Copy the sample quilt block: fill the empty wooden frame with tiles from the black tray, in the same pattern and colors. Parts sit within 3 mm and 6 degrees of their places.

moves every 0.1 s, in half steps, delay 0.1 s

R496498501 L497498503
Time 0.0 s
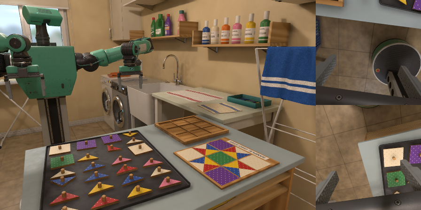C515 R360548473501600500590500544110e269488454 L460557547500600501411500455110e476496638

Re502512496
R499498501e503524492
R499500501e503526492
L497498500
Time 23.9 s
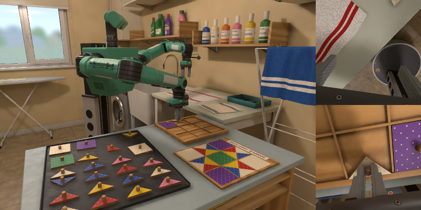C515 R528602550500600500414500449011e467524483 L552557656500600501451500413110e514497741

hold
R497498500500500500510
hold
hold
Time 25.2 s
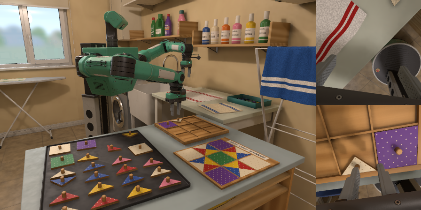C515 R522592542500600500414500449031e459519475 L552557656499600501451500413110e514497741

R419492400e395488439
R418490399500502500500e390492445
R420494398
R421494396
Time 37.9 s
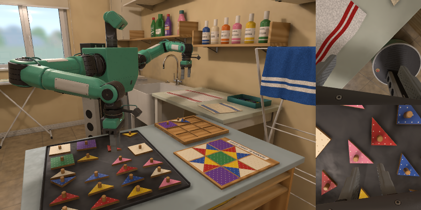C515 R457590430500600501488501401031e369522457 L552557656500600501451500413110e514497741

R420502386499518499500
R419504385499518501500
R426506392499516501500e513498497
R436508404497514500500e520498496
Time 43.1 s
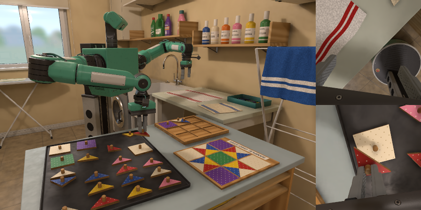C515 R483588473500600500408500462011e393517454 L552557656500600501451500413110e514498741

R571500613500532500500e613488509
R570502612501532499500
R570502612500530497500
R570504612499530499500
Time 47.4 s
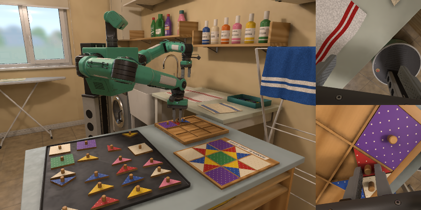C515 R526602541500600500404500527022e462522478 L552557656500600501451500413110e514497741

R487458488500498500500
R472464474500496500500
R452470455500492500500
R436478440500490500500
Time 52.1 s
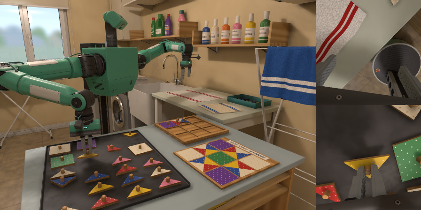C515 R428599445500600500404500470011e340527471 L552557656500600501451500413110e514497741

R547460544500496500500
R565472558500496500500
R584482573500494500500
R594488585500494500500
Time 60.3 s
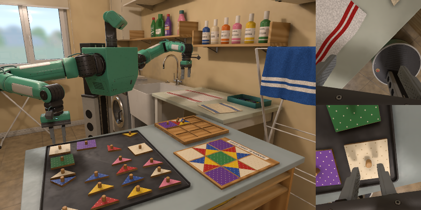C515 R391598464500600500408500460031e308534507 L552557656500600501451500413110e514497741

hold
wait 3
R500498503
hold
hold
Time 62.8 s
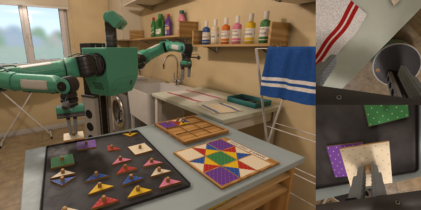C515 R408590471500600500409500460011e317533493 L552557656500600501451500413110e514497741

R621492555501498499500
R620494557501498499500
R620494559
R620496559500496500500
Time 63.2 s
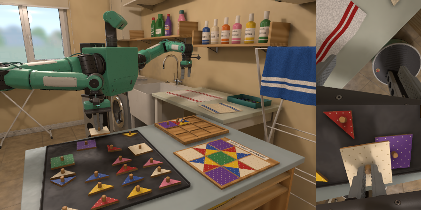C515 R433589482499600500409499458011e342527470 L552557656500600501451501413110e514497741

R621496561
R620496562500498497500e666464452
R620496562500498497500
R617496562
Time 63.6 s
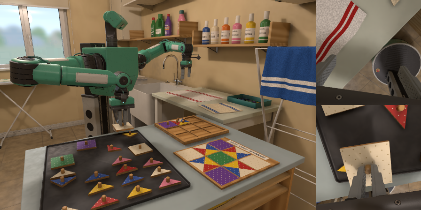C515 R459589495499600500410499456011e376519456 L552557656500600501451501413110e514497741

R617498565501496499500
R616500568500496497500e657484511
R615500569e652486523
R613500570499498499500e649492536
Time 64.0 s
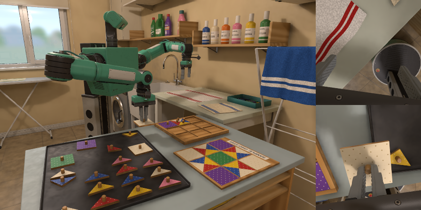C515 R483588509499600500411500454011e410515455 L552557656500600501451501413110e514497741

R613500570e638496544
R613500570500496497500
R612502572
R612502575
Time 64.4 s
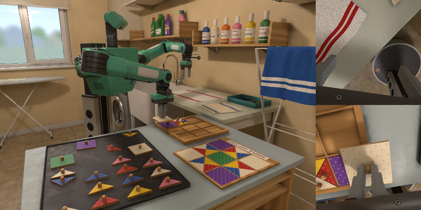C515 R507589524499600500412499452011e439514464 L552557656500600501451500413110e514498741

R609504574501498499500
R609504574
R606504574500496497500e600512588
R594508569e583508584
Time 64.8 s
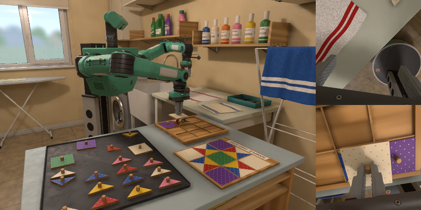C515 R530590540499600500413499451011e463516479 L552557656500600501451500413110e514498741

R579510558e569514578
R558516542499498499500
R542512527
R519516510
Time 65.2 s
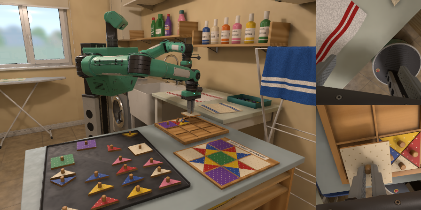C515 R547592554499600500414499449011e477519495 L552557656500600501451500413110e514497741

R506512500
hold
R496502498
hold
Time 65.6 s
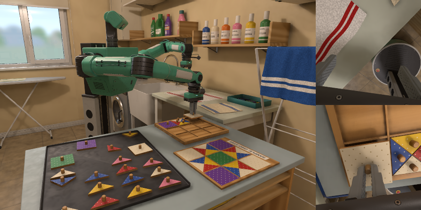C515 R550595556500600500414499449011e480521498 L552557656500600501451500413110e514497741

hold
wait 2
R497496497
hold
R496498498
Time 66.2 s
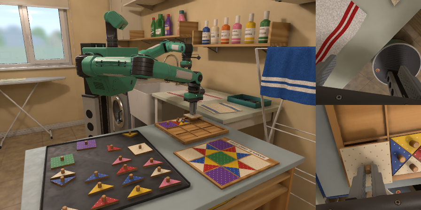C515 R550595555500600500414499449011e479521498 L552557656500600501451500413110e514497741

R496498498
hold
hold
R496512498
R495524497
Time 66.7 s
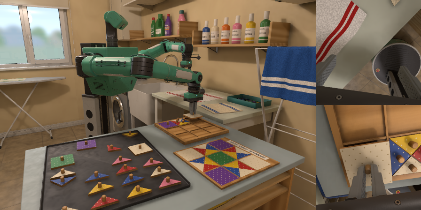C515 R550595555500600500414499449011e479521497 L552557656500600501451500413110e514497741

R496524498
R497514500
R497506503
R498502504
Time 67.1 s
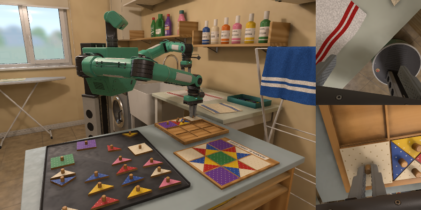C515 R550600555500600500414499449011e479523497 L552557656500600501451500413110e514497741

R498500504
R499504501
R497506500
R497506497501500499500
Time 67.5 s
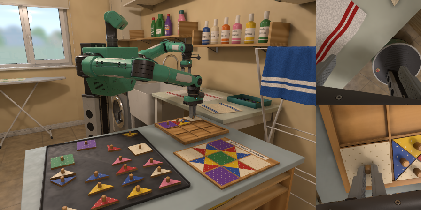C515 R550601556500600499414499449011e480524498 L552557656500600501451500413110e514497741

R497504497
hold
hold
R497500500500500500510
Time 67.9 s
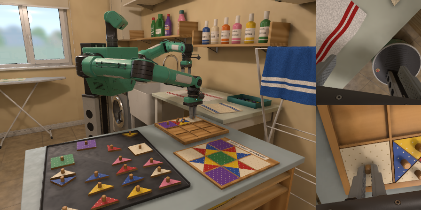C515 R550602555500600500414500449011e479525497 L552557656500600501451500413110e514497741

hold
hold
hold
R497488500
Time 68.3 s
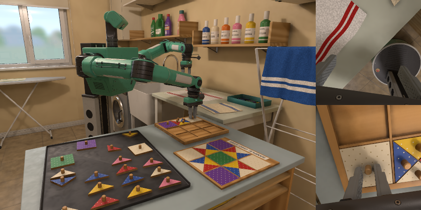C515 R550602555500600500414500449021e479525498 L552557656500600501451500413110e514497741

R497470500
R491460492500500500510
R480460480500498500500
R462466464500496500500
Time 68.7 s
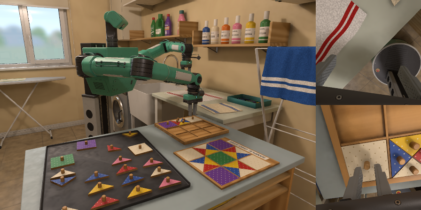C515 R549596555500600500414500449030e479522497 L552557656499600501451500413110e514497741

R444474446500494500500
R426484429500490500500
R414490416500488500500
R406492409501488501500
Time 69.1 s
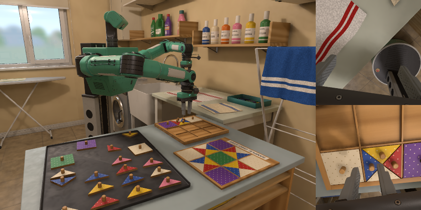C515 R537592542501600500417500444031e469518485 L552557656499600501451500413110e514497741

R404492406501488501500e404488425
R404492406501486501500
R404494406499486501500
R404496406499486501500
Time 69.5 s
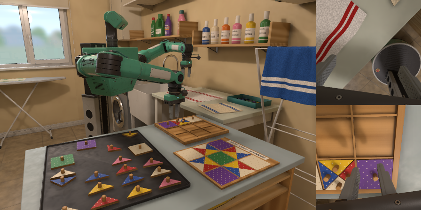C515 R518590523501600500423501437031e449516468 L552557656499600501451500413110e514498741

R404496406501488501500
R405496405501488501500e378496459
R405496405500488500500
R405496408499486501500
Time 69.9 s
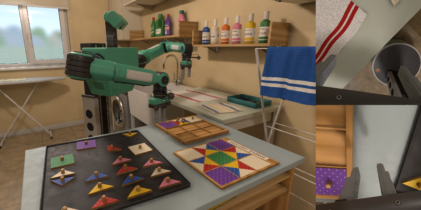C515 R499590503501600500429501430031e423516457 L552557656500600501451500413110e514498741

R405498408499486501500
R406500409500488500500
R405500408501488501500
R405500408501488501500e378510510
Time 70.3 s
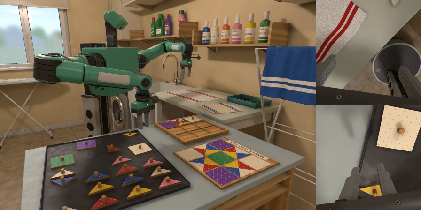C515 R479590484501600500436501423031e395518454 L552557656500600501451500413110e514498741

R406500407500486500500e387512517
R408500408499486501500e392512523
R406502409499488501500
R406502409500488500500
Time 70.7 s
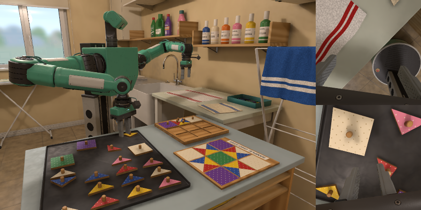C515 R460590464500600500444500417031e370520457 L552557656500600501451500413110e514497741

R408502408500488500500
R408502408499486501500
R405504408499486501500
R405504408500488500500
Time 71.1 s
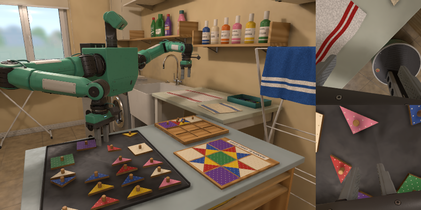C515 R441591444500600500452500413031e352524464 L552557656500600501451500413110e514497741

R406504409500488500500
R413506414499488501500
R422510425499488501500
R438514440499492501500
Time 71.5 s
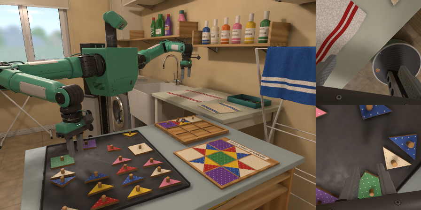C515 R422593426500600501459501409031e341526470 L551557656500600501451500413110e514497741

R457518458499494499500e493506507
R473520476e498510504
R486518491e501504499
R499512499499500501500
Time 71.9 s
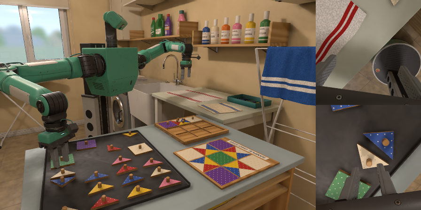C515 R414597417501600501463501407031e339528472 L552557656500600501451500413110e514497741

hold
hold
hold
hold
hold
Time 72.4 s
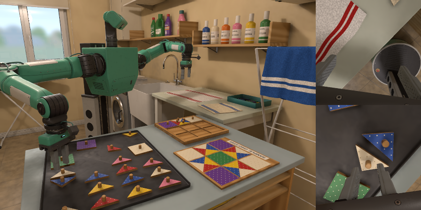C515 R414598417500600500463500407031e339527471 L552557656500600501451500413110e514497741

hold
R500498506
hold
hold
hold
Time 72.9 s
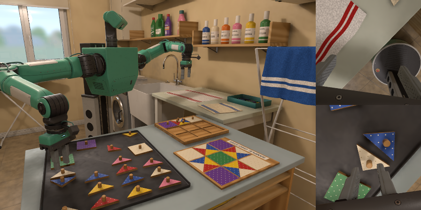C515 R414598418500600500463500407031e339527471 L552557656500600501451500413110e514497741

R497512500
R497526500
R497530500
R499520501499500499469
R500508503
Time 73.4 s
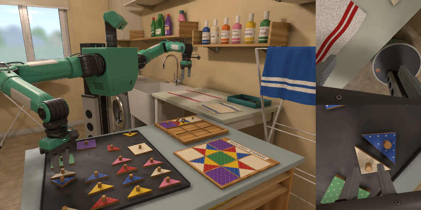C515 R414603417500600500463500407031e340527471 L552557656500600501451500413110e514497741

hold
hold
R499494501
R499474501
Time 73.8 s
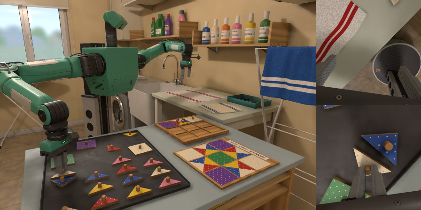C515 R414604418500600500463500407011e340527471 L552557656500600501451500413110e514497741

R503450503
R512440513500504500500
R525446526501510501500
R547460544501518501500
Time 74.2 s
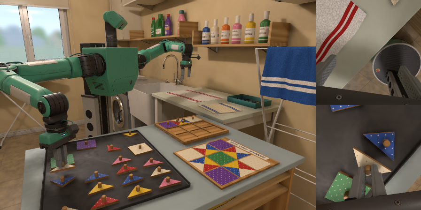C515 R415596418501600500462500408011e339527472 L551557656500600501451500413110e514497741

R565472558500526500500
R582482574500534500500
R591486585500538500500
R597490591500540500500
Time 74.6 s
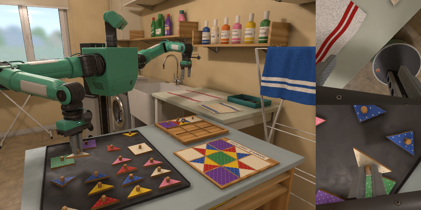C515 R427590430500600500446500416011e343526469 L552557656500600501451501413110e514497741

R598492592500540500500
R599494591500540500500
R598494589500540500500e586480464 Le500498500
R598496589501540499500e593474466
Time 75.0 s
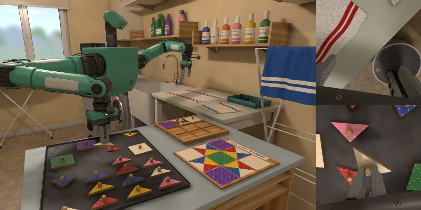C515 R448588448500600499424499435011e356523462 L552557656500600501451501413110e514497741

R597494588500540497500
R597498591500540500500
R598500589500540500500
R598500589500540500500
